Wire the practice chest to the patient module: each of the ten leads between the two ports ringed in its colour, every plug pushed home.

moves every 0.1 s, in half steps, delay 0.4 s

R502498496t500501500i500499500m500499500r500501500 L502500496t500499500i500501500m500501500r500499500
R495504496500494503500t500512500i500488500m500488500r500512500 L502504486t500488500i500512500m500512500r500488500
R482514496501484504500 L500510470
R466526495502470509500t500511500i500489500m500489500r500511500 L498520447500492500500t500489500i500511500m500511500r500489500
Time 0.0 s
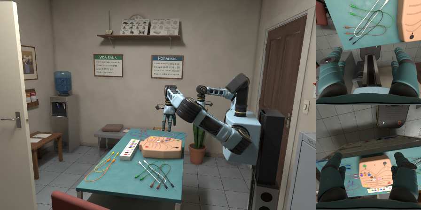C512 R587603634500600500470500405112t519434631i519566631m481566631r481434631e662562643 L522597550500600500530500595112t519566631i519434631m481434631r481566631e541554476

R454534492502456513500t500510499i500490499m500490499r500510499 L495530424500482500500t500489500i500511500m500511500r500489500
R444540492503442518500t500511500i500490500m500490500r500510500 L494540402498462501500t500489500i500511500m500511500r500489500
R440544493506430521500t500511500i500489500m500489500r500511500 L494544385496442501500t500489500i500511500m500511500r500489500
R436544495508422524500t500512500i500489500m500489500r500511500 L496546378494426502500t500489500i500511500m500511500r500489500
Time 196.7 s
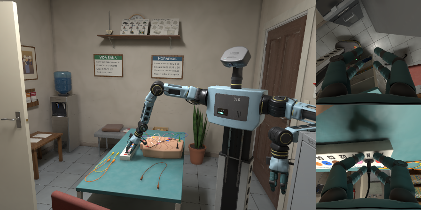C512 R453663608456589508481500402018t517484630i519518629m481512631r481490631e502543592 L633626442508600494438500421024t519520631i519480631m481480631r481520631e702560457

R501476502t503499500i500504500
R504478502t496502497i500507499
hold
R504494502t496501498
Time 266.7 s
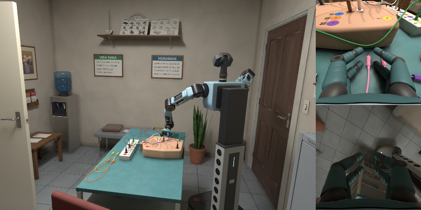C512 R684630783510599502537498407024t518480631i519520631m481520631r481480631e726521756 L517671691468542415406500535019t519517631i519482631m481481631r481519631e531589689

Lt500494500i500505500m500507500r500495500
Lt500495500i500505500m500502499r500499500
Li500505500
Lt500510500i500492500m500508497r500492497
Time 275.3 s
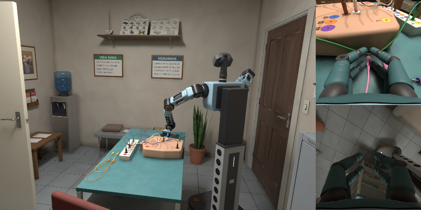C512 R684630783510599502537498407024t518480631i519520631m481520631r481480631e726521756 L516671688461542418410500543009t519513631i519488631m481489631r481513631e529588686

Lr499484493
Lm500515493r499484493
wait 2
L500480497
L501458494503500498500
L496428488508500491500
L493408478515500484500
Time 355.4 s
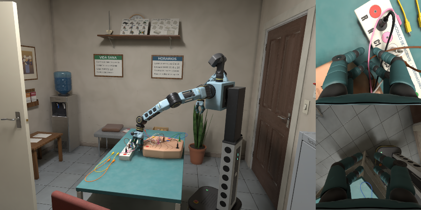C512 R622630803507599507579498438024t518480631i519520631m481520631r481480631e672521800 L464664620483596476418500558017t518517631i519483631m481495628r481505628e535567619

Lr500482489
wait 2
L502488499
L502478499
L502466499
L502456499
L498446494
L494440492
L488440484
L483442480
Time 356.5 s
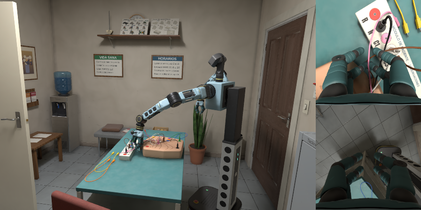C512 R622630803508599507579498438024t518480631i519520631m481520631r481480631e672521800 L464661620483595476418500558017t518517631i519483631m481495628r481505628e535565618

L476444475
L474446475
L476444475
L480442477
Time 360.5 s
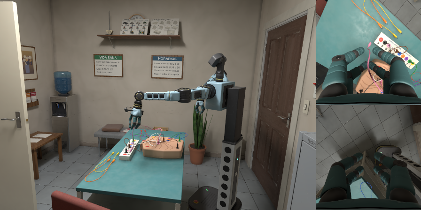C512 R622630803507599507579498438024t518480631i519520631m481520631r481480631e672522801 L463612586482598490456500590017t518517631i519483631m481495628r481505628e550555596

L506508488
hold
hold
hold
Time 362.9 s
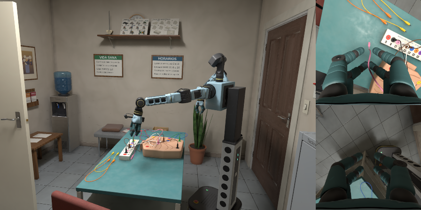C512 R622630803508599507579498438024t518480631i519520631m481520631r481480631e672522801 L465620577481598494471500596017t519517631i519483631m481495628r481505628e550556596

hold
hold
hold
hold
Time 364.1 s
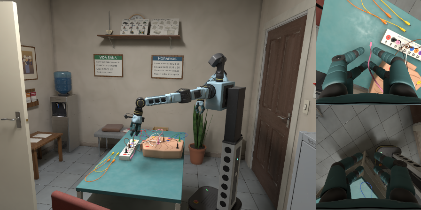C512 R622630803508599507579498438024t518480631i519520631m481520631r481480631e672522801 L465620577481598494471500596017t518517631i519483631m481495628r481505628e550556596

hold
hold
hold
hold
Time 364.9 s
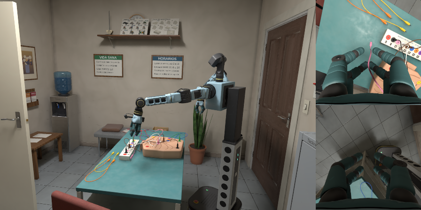C512 R622630803508599507579498438024t518480631i519520631m481520631r481480631e672522801 L465620577481598494471500596017t519517631i519483631m481495628r481505628e550556596

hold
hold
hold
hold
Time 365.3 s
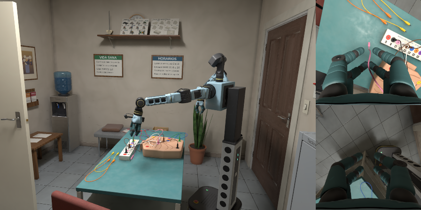C512 R622630803508599507579498438024t518480631i519520631m481520631r481480631e672522801 L465620577481598494471500596017t518517631i519483631m481495628r481505628e550556596

L511502494
L520510487500502500500
L533518478500504500500
L543526471502506499500
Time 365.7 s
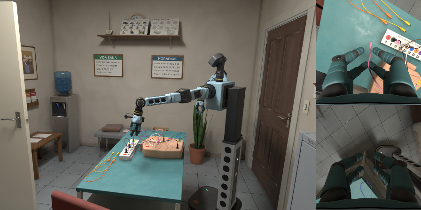C512 R622630803508599507579498438024t518480631i519520631m481520631r481480631e672522801 L465620577481598494471500596017t518517631i519483631m481495628r481505628e550556596

L552534466500508497500
L559542466500512497500
L564550469499512496500
L566554475501514494500
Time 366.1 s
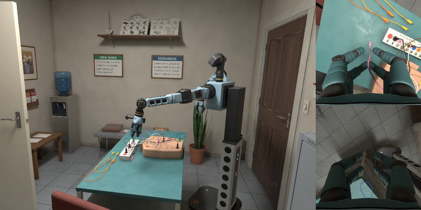C512 R622630803508599507579498438024t518480631i519520631m481520631r481480631e672522801 L467622576481598494472500596017t518517631i519483631m481495628r481505628e552556594

L565558484501514494500
L564562489502514496500
L564564492502514496500e532514483
L561566495502514496500
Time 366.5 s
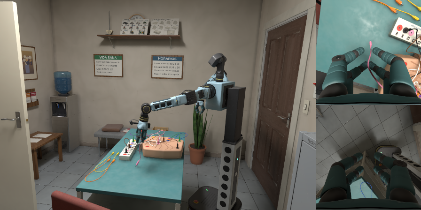C512 R622630803507599507579498438024t518480631i519520631m481520631r481480631e672522801 L476628570482598495477500597017t518517631i519483631m481495628r481505628e559557589

L558568497501514494500
L555572497501514494500
L552572499502514496500
L547572500502512496500
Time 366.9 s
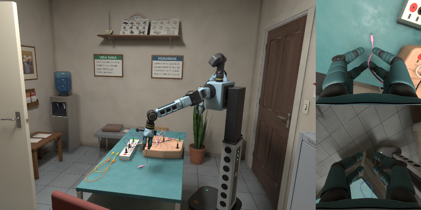C512 R622630803508599507579498438024t518480631i519520631m481520631r481480631e672522801 L488641567485599497487501599017t519517631i519483631m481495628r481505628e566558586

L544570499500510497500
L540564497500506497500
L536554498502504499500e480504510
L529544498e458486521
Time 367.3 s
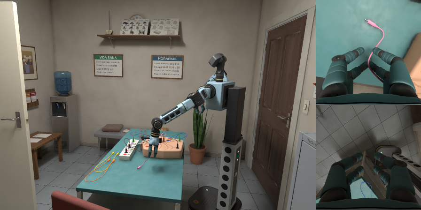C512 R622630803507599507579498438024t518480631i519520631m481520631r481480631e672522801 L498654566488599499496500600017t518517631i519483631m481495628r481505628e568560585

L523534500e454482525
L519526498
L512514499
hold
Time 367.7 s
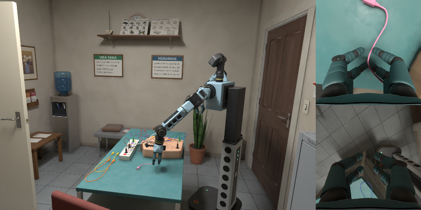C512 R622630803507599507579498438024t518480631i519520631m481520631r481480631e672522801 L505666566490599501500500600017t519517631i519483631m481495628r481505628e566562586

hold
hold
hold
L509500496
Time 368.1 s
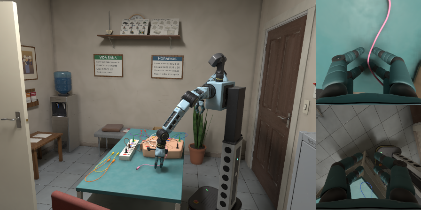C512 R622630803508599507579498438024t518480631i519520631m481520631r481480631e672521801 L508671566490599501501499600017t518517631i519483631m481495628r481505628e559560589

L517500490498504501500
L528498481498506501500
L536498475500510500500
L543498468500512500500
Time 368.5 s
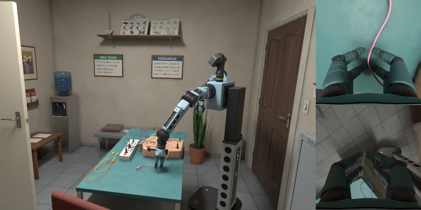C512 R622630803507599507579498438024t518480631i519520631m481520631r481480631e672521801 L508671566490599501501499600017t519517631i519483631m481495628r481505628e559560590

L548498464499514498500
L551498462499516498500
L553500463500518500500
L548500464500516500500
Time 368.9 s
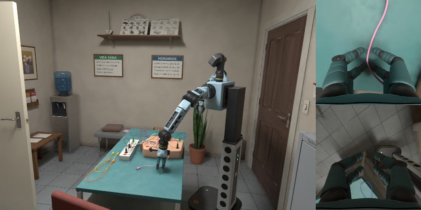C512 R622630803508599507579498438024t518480631i519520631m481520631r481480631e672521801 L512672563489599501504500600017t519517631i519483631m481495628r481505628e561559588

L545500467500514500500
L538498471500512500500
L535498477498510501500
L526498481
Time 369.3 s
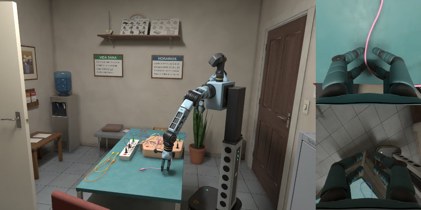C512 R622630803508599507579498438024t518480631i519520631m481520631r481480631e672521801 L520672557490600501514500599017t518517631i519483631m481495628r481505628e563558587

L521498484500504500500
hold
hold
hold
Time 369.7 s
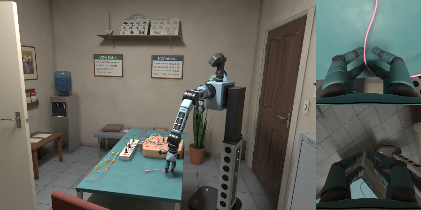C512 R622630803508599507579498438024t518480631i519520631m481520631r481480631e672521801 L527672551490600502522500598017t518517631i519483631m481495628r481505628e561557588

hold
Lt500508500i500492500m500486503r500514503
Lt500509500i500491500m500480503r500520503
hold
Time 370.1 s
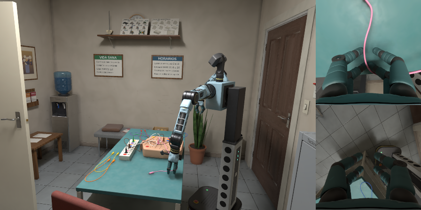C512 R622630803507599507579498438024t518480631i519520631m481520631r481480631e672521801 L529672549490600502523500597017t518517631i519483631m481495628r481505628e559557589

hold
Lm500494501
hold
hold
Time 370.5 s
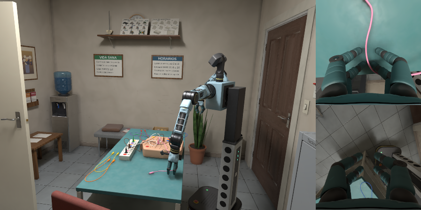C512 R622630803508599507579498438024t518480631i519520631m481520631r481480631e672521801 L529672549490600502523500597028t519522631i519479631m481488629r481512629e559557589

hold
hold
hold
L504498499
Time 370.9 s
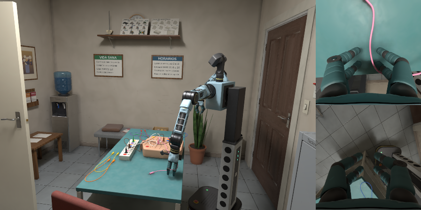C512 R622630803508599507579498438024t518480631i519520631m481520631r481480631e672521801 L529672549490600502523500597035t519526631i519474631m481475631r481525631e559557589

L504494499
L506486501
L503472500
L503458500
L503438500
L503426500
L501422502
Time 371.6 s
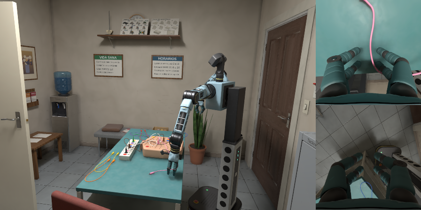C512 R622630803508599507579498438024t518480631i519520631m481520631r481480631e672521801 L530671549491600502523500597035t519526631i519474631m481475631r481525631e560556588

L501430502
L501446502
L501464502
L501480502
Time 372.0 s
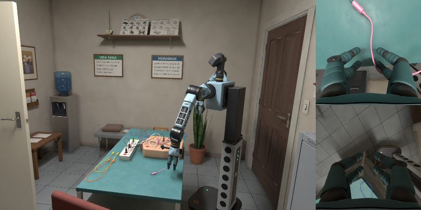C512 R622630803508599507579498438024t518480631i519520631m481520631r481480631e672521801 L530660549490600502523501597035t519526631i519474631m481475631r481525631e565547586

hold
hold
hold
hold
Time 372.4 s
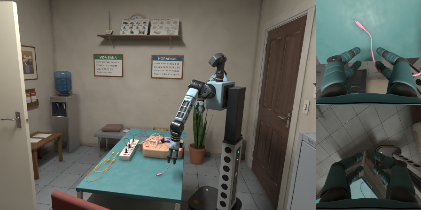C512 R622630803508599507579498438024t518480631i519520631m481520631r481480631e672521801 L529651550490600502523500597035t519526631i519474631m481475631r481525631e569539586

L497510502t500503500i500497500m500496500r500504500
L492522506t500515500i500485500m500484500r500516500
L481536512t500517500i500483500m500483500r500517500
L472540519
L461534524
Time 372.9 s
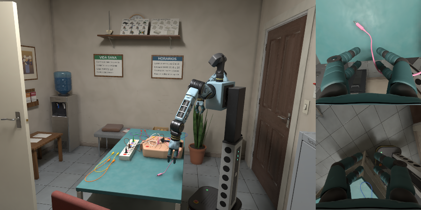C512 R622630803507599507579498438024t518480631i519520631m481520631r481480631e672521801 L529651550490600502523500597035t519526631i519474631m481475631r481525631e569538586

L456524528
L458504527
L462482526m500499500
L472458519
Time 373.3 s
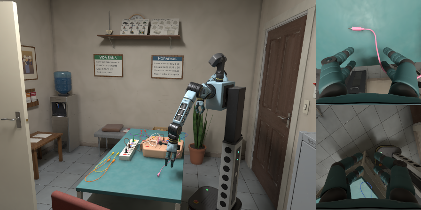C512 R622630803507599507579498438024t518480631i519520631m481520631r481480631e672521801 L525657552491600502523500597067t518542631i519459632m481459631r481541631e566543586

L482442513
L492442506
L500450503
L501470502
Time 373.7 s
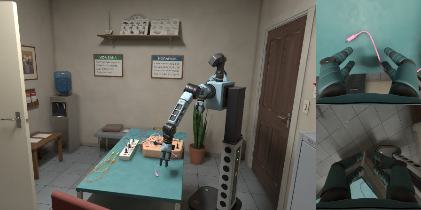C512 R621630803508599507579498438024t518480631i519520631m481520631r481480631e672521801 L517657557491600502523500597069t518543631i519457631m481458631r481542631e562546588

hold
hold
hold
hold
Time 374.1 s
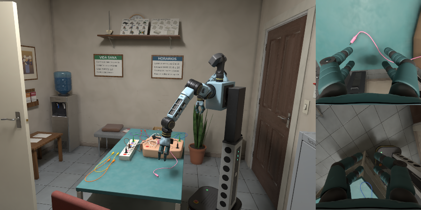C512 R622630803507599507579498438024t518480631i519520631m481520631r481480631e672521801 L516648558490600502523501597069t518543631i519457631m481458631r481542631e564539588

L488494511t500494500i500505500m500506500r500494500
L471490524500498500500t500488500i500511500m500512500r500488500
L450488540499490496500t500488500i500511500r500488500
L434486549500478493500t500488500i500512500m500512500r500488500
L428484551499456486500t500488500i500512500m500512500r500488500
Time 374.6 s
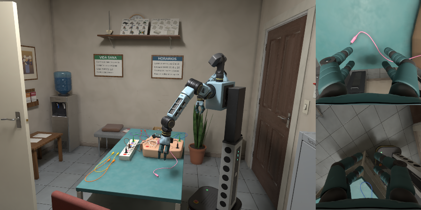C512 R622630803508599507579498438024t518480631i519520631m481520631r481480631e672521801 L515647558490600502523500597069t518543631i519457631m481458631r481542631e565538588

L429482545499436478500t500489500i500513500m500512500r500489500
L436482538496426475500t500491497i500515496m500514496r500486496
L446480531494426475500t500497500i500505500m500505500r500496500
L456474525492434479500t500489496i500516494m500516494r500485495
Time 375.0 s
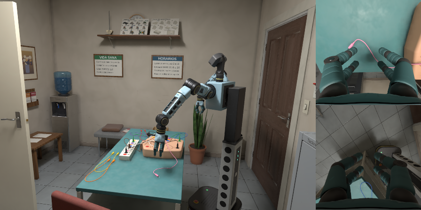C512 R622630803507599507579498438024t518480631i519520631m481520631r481480631e672521801 L506645565493600501515500599044t519529631i519469632m481470631r481530631e561538590

L468468521490444483500t500480492i500528486m500528486r500473487
L482464513492456489500t500496499i500507498m500507498r500494499
L494462505493466490500t500509503i500489504m500489504r500510504
L500472500496480495500t500512505
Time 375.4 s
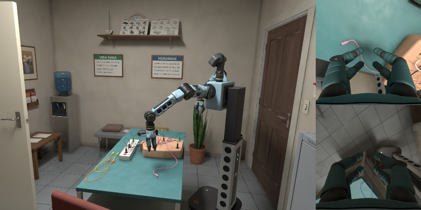C512 R622630803508599507579498438024t518480631i519520631m481520631r481480631e672521801 L494642571509600499473503596021t519519630i519482630m481482630r481518630e553547594

hold
hold
hold
hold
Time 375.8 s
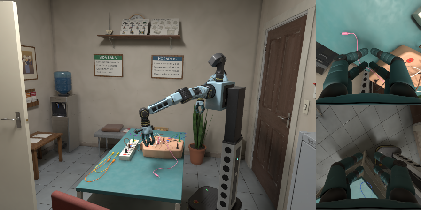C512 R622630803507599507579498438024t518480631i519520631m481520631r481480631e672521801 L491636573517599498450510586004t519512628i519492627m481492627r481509627e550554596

B496503495
B490508486
B482515476
L505500494500500500500 B475521467
L505500494 B468526458
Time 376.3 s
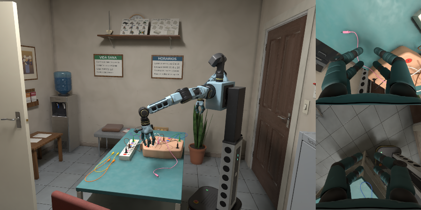C512 R622630803508599507579498438024t518480631i519520631m481520631r481480631e672521801 L491635573518598498447511584023t519520631i519481631m481481631r481519631e550555596

B463531449
B458536442
B454540437
B451543433
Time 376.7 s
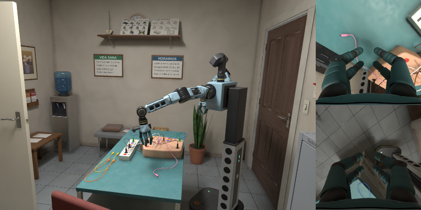C512 R631631797508600506575498433024t518480631i519520631m481520631r481480631e682521790 L486635575518598496453512587023t519520631i519481631m481481631r481519631e547554594

B449546429
B448547427
B447547427
B448546428
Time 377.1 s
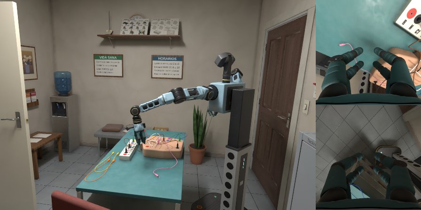C512 R655630775509600505563498422024t518480631i519520631m481520631r481480631e703521760 L475635581517598493468512594023t519520631i519481631m481481631r481519631e537554589

B450544430
B453542434
B456538440
B461534446
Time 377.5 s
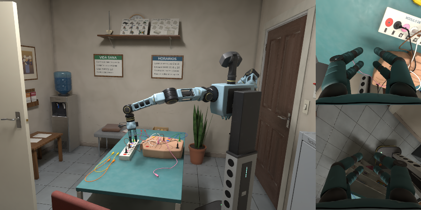C512 R678630741510600503544498410024t518480631i519520631m481520631r481480631e722521717 L461635590515598490489512599023t519520631i519481631m481481631r481519631e524555585

B466529453
B472524461
B478518471
B485512481
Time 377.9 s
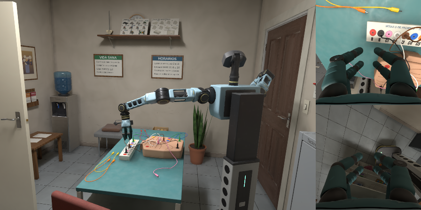C512 R691630710510599501528498404024t518480631i519520631m481520631r481480631e731521674 L451635600513598488506512599023t519520631i519481631m481481631r481519631e511555584

B493505490
hold
hold
hold
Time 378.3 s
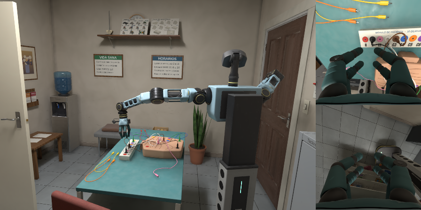C512 R698630684510599500514499401024t518480631i519520631m481520631r481480631e733522648 L445635609511598486520511597023t519520631i519481631m481481631r481519631e503554585

hold
hold
hold
hold
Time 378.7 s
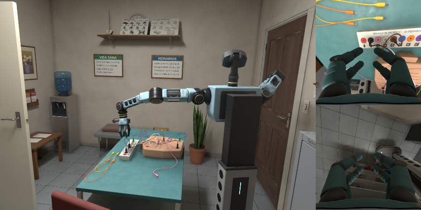C512 R699630682510599500512498401024t518480631i519520631m481520631r481480631e733522644 L444635611511598486522512597023t519520631i519481631m481481631r481519631e502554585

hold
L515498486497492500500
L528498467493482500500
L544498442486466501500
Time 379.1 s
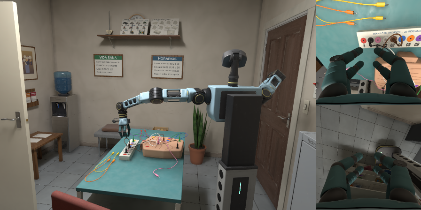C512 R699630682510599500513498401024t518480631i519520631m481520631r481480631e733521644 L444635610511598486522512597023t519520631i519481631m481481631r481519631e502555585

L558498424478454501500
L570498413471440502500
L577496405465430503500
L578494407462426506500
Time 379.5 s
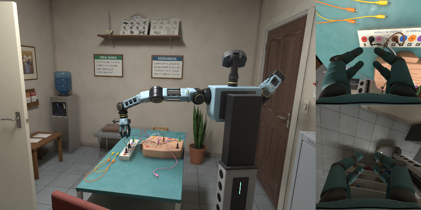C512 R699630682510599499512498401024t518480631i519520631m481520631r481480631e733521644 L446635609512598484517513598023t519520631i519481631m481481631r481519631e502551584

L576494408459424508500
L575494414457426512500
L574494415454426515500
L575494419452428519500
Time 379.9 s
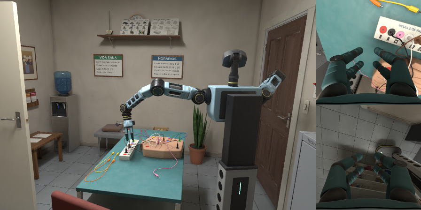C512 R699630682510599500512498401024t518480631i519520631m481520631r481480631e733521644 L457635594517595474485528595023t519520631i519481631m481481631r481519631e504538582

L574494422450430520500
L574498425448434524500
L573504428448436527500
L573516431447438529500
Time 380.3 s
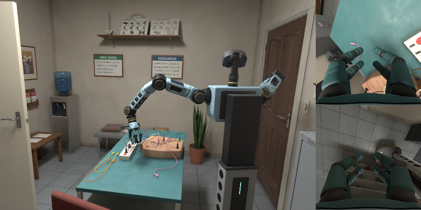C512 R699630682510599500513498401024t518480631i519520631m481520631r481480631e733521645 L469634580524589462448545573023t519520631i519481631m481481631r481519631e507530583

L573528433446440531500
L567546440445442533500
L562564449443446535500
L552580459446452535500
